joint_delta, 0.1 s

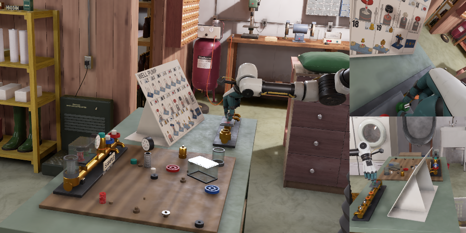R joints 9 51 79 15 -79 72, 397 -658 973, 0 0 -100, 22 -98 0, 5, tips 15 33 124, 16 60 125, 7 45 63, -10 42 56, -22 42 51. Torso joints 446. Base. Camera 795 1098 1482, -9 -96 -28, -100 8 4

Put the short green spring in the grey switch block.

R498519524517477505506t500496500i500504500m500499500r500500500l500499500 B500500500
